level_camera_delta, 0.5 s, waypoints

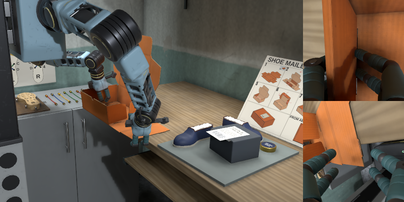R -47 480 1115, -19 67 72, 16 75 -65, 56, tips 19 -36 131, 19 36 131, -19 36 131, -19 -36 131. L -225 486 1506, 7 94 33, 55 24 -80, 6, tips 18 9 128, 19 -13 129, -19 -11 129, -19 10 126. Base. Camera 1376, 0 31 95, 100 -1 0

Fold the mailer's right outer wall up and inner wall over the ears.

R490518514499500500500t500500500i500500500m500500499r500501500 L499507501500500500494t500499500i500509497m500507498r500500501 B500500500
